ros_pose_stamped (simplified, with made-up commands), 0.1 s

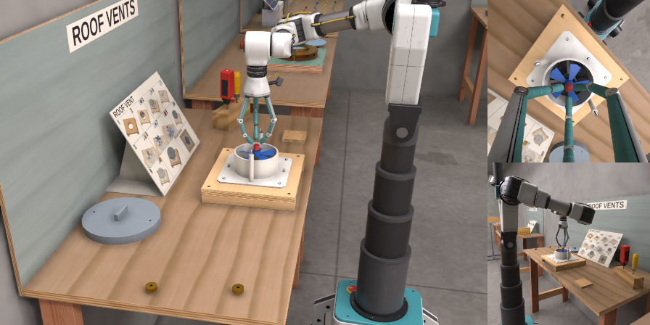R 429 51 156, 0 0 -100, -25 97 0, 23, tips 0 -18 199, 15 9 199, -15 9 199. Base. Camera 109 1624 850, 20 -88 -43, -97 -22 0
pose: {position: {x: 0.4293, y: 0.0510, z: 0.1559}, orientation: {x: 0.126, y: -0.992, z: -0.001, w: 0.002}}
gripper: {position: 0.0230}
thumb: {thumb_x: 0.0000, thumb_y: -0.0185, thumb_z: 0.1989}
index: {index_x: 0.0149, index_y: 0.0087, index_z: 0.1993}
middle: {middle_x: -0.0155, middle_y: 0.0091, middle_z: 0.1992}
base: {forward: 0.0000, left: 0.0000, turn_left: 0.000}

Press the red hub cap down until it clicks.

pose: {position: {x: 0.4294, y: 0.0512, z: 0.1558}, orientation: {x: 0.126, y: -0.992, z: -0.001, w: 0.002}}
gripper: {position: 0.0161}
thumb: {thumb_x: 0.0000, thumb_y: -0.0155, thumb_z: 0.1989}
index: {index_x: 0.0110, index_y: 0.0068, index_z: 0.1993}
middle: {middle_x: -0.0116, middle_y: 0.0071, middle_z: 0.1992}
base: {forward: 0.0001, left: 0.0000, turn_left: 0.000}
